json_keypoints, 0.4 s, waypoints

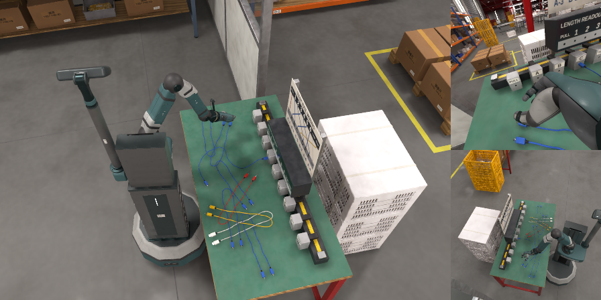R 343 -446 131, 75 -18 -63, -37 -91 -18, 16, tips 15 25 124, 15 69 125, 7 44 74. Base. Camera -1251 -383 1874, 60 -1 -80, -5 -100 -2
{"arm": {"points": [252.7, -423.8, 207.5, 349.5, -429.2, 134.6, 336.0, -462.1, 128.0], "thumb": [15.1, 25.1, 124.1], "index": [15.3, 69.0, 125.4], "middle": [6.6, 43.5, 74.3]}, "base": [0.0, 0.0, 0.000]}

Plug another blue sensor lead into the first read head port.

{"arm": {"points": [228.1, -398.7, 123.1, 324.2, -414.5, 50.8, 311.8, -448.5, 50.8], "thumb": [15.3, 25.0, 124.1], "index": [15.2, 69.2, 125.4], "middle": [6.2, 44.0, 73.7]}}
